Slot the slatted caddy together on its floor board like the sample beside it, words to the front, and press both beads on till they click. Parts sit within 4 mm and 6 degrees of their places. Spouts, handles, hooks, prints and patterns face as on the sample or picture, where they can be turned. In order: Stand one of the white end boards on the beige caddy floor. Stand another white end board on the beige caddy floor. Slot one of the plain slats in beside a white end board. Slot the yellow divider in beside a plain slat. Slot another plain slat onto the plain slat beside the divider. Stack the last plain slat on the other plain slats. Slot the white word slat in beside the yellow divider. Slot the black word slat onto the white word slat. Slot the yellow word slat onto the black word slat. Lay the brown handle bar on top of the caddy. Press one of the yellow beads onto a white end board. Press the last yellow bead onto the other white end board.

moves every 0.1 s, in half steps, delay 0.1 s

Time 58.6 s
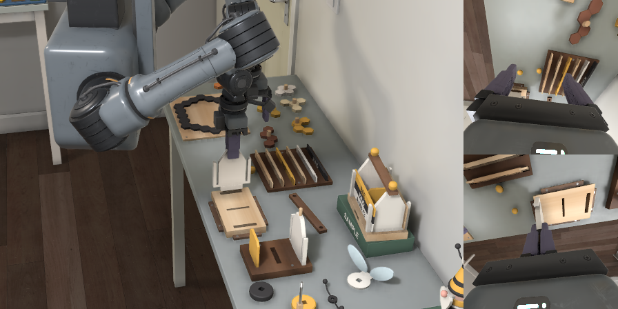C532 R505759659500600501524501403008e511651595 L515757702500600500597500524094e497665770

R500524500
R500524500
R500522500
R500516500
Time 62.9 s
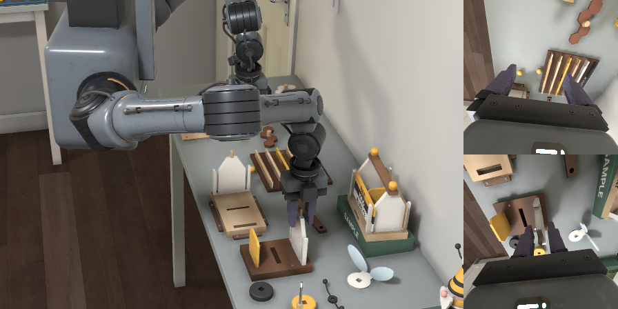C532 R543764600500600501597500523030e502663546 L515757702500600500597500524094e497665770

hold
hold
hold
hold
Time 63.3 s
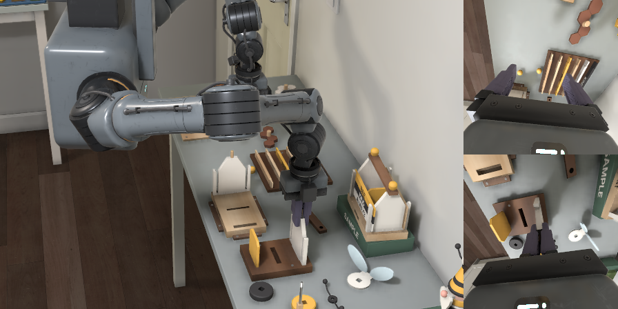C532 R543763600500600501597500523008e502663546 L515757702500600500597500524094e497665770

hold
R500492500 L504502498500500500460
R500476500 L512506497500500500460e504494491
R498466499499502502500 L524514495500500500460e511494486
R496464502499504502500 L536520492
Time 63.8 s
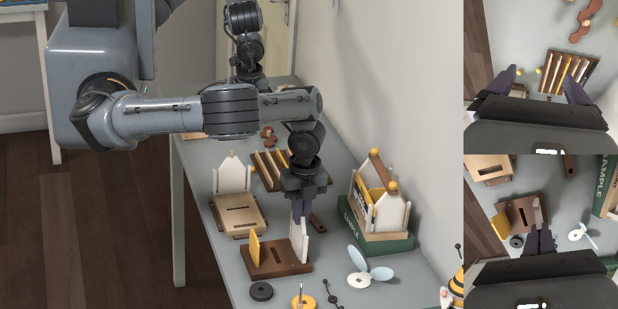C532 R543760600500600501597500523008e501661545 L516758702500600500597500524094e499665768

R489468512500520500500 L547526488
R470478523500544500500 L556534485500502500460
R456486535500564500500 L565538484500502500460
R449492541500576500500 L571538483500500500470
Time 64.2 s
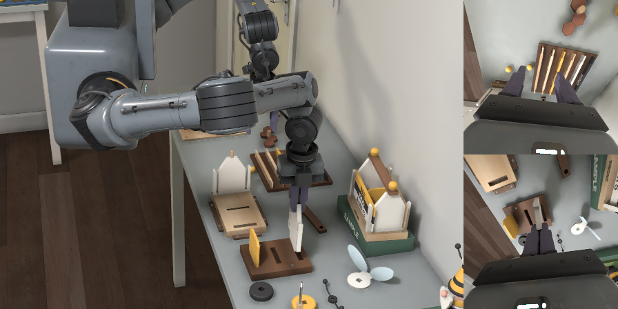C532 R540754602500600500600500506008e500659545 L526764700500600500597500523052e504667764

R445492546500584500500e506498512 L572540482e534516458
R444492548500586500500e509496517 L571542483
R444492548500586500500e512500517 L561544486
R443494545502586501500e513500520 L544546488
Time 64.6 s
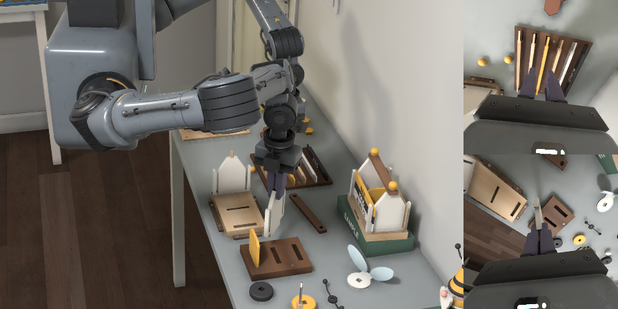C532 R526752614501600500581499441008e503659548 L543774695499600500597501523022e513673753

R446496542502582501500e513498522 L528548493
R453498539502574501500 L515544496
R464504531499558502500 L508534499
R477510517499536502500 L503524500
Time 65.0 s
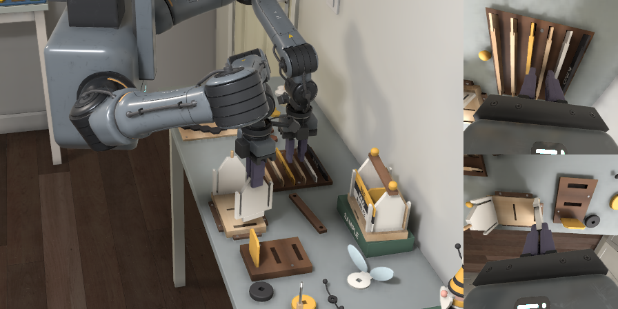C532 R515752623500600500536500407008e506659554 L548784694499600500597501523022e516679749

R487510510502518501500 L501514498
hold
R500500500500502500500 L500500500
R503500500
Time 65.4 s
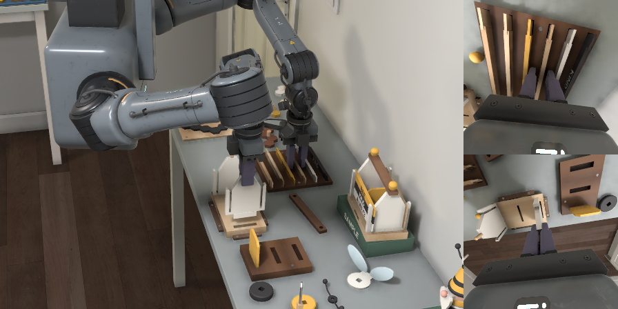C532 R513753624500600501524501403008e507660555 L549786694500600500597500523022e516680749

hold
R500508500
R500520500499502504500
R503528500499504504500
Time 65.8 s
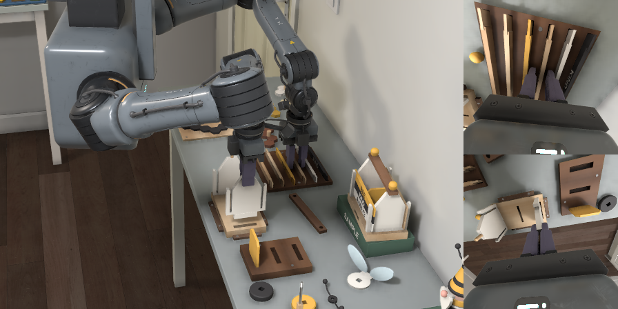C532 R513755624499600500523500403008e508661555 L549786694500600500597500523022e516680749

R503530500
R500530500
R500526500500500500500
R498524499
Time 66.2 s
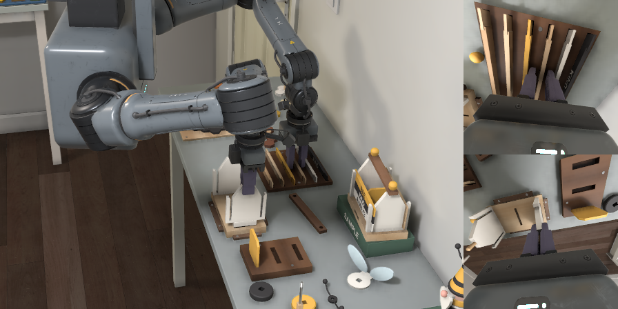C532 R514761624498600500522500402008e510665556 L549786694500600500597500523022e516680749

R497524500
R497520500
R497514500
hold
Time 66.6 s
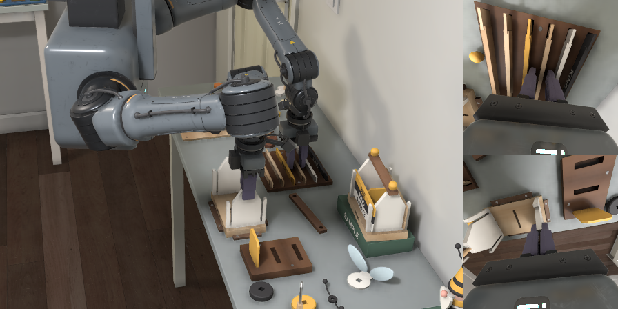C532 R513763624498600500522500402008e511667557 L549786694500600500597500523022e516680749

R498514499500500503500
hold
hold
R499508502
R499502502500500503522e498494503 L499500502500500500478
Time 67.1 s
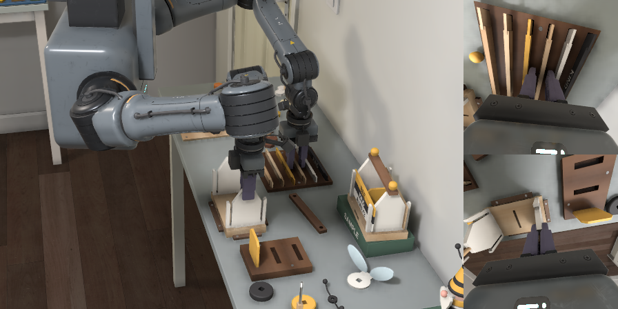C532 R513763624499600500522500402008e510667556 L549786694500600500597500523022e516680749

Re499494502
hold
hold
R498500499 L500500500
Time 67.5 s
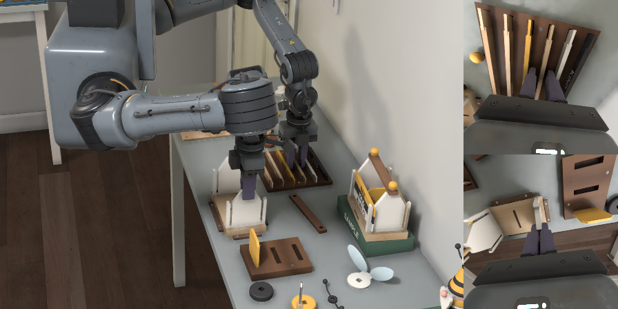C532 R513763624498600500522500402018e510666557 L549786694500600500597500523018e516680749

hold
hold
hold
R500498500500500500496 L500498500
R500484500 L500488500
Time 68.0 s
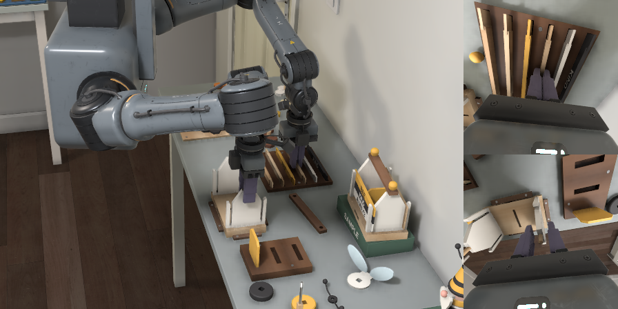C532 R513763624497600500522501402030e510666556 L549786694500600500597500523006e516680749

R500464500500498500500 L498472499
R500436493500490500500 L496456495
R498420483500480500500e455430481 L492444484
R499434469500462500500e448434473 L474442458
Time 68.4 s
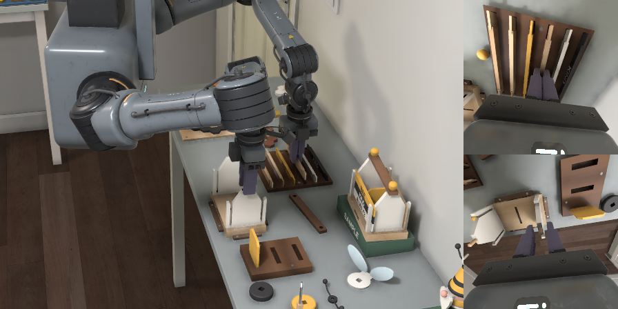C532 R513753623498600500527501404026e504656553 L548779693500600500597500523006e515675750

R498460453500442500500e455468461 L458446433
R498486440500428500500e462494448 L449456416
R498504436501420498500e463506447 L446468409
R498512436501418498500e462512444 L443472406500500500500
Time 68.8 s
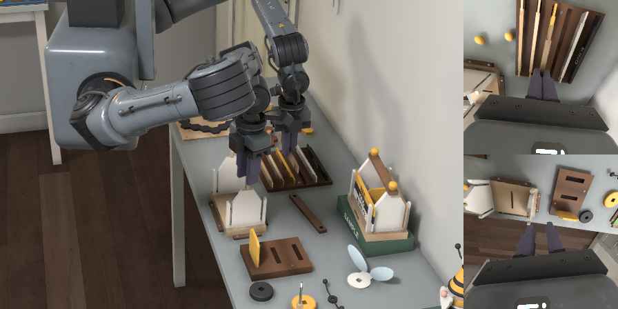C532 R513746612498600500567501426026e495653543 L539768678500600500597500523006e517670740

R497512435501416498500e460514447 L441472405
R498510433501416498500e457516447 L443472406
R500510434500418500500e458520450 L445474410
R498510443500426500500e461520458 L452478421
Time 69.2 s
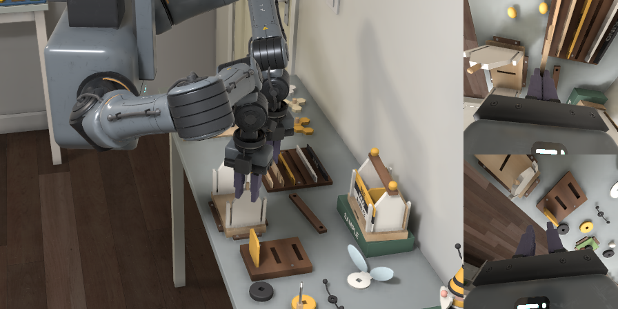C532 R512748598499600500598501479026e485657531 L526762657500600500597500523006e520666724

R498508453500438497500 L460486434e497478435
R499506464500456497500 L472496454e493474450
R499504479500472500500 L484506475e494484468
R500502493500486500500 L494506491
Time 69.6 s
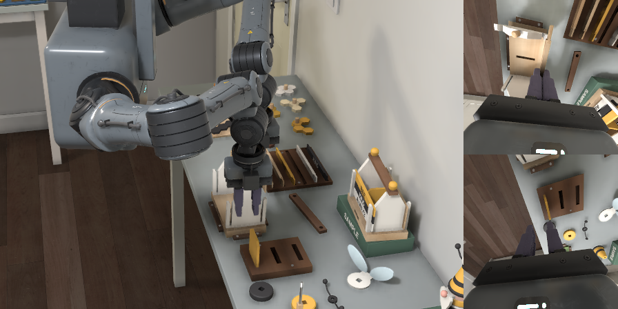C532 R512750588500600500598500520026e479660525 L518759645500600500597500524006e519662713

R501500498
hold
hold
L500514500
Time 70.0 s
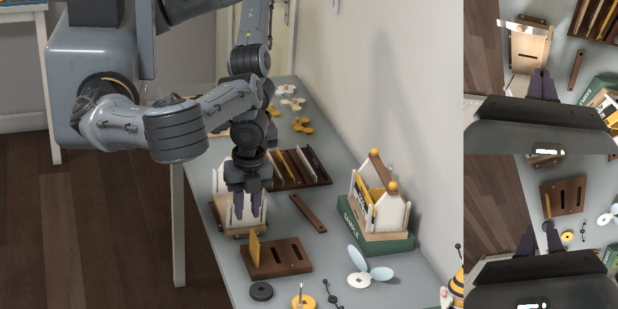C532 R512750588500600500597500524026e479660525 L518760644500600500597500524006e519662712

L500528500
L500534500
L500532503
L500532500
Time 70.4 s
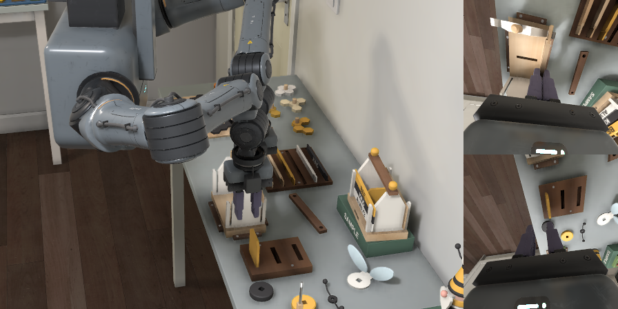C532 R512750588500600500597500524026e479660525 L518767644500600500597500524006e520666711

L500536500
L500544500
L500552500
L500548500e506524489
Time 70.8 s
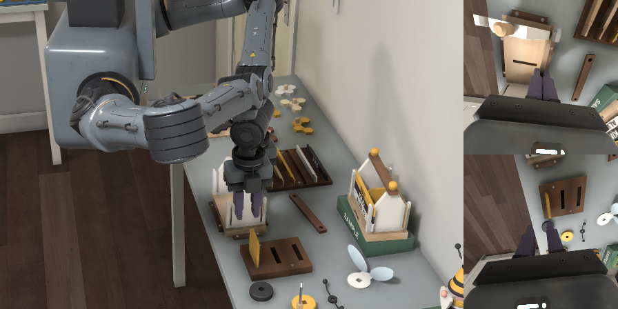C532 R512750588500600500597500524026e479660525 L518776644500600500597500523006e522673709

L500536500
L502518501
hold
hold
